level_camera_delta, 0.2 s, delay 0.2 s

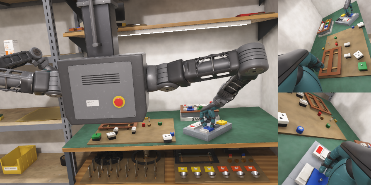R 344 468 1205, 1 100 0, -64 0 76, 26, tips 15 26 124, 24 66 126, 6 66 125, -10 40 66. L -488 209 1311, -1 100 1, -92 0 -40, 96, tips 15 12 123, 21 -106 124, 4 -106 125, -13 -107 122. Base. Camera 538, -2 21 98, 100 8 0

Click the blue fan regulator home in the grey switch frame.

R500508500499500501487t501511498i499493498m500494498r500500499 L500500500 B500500500
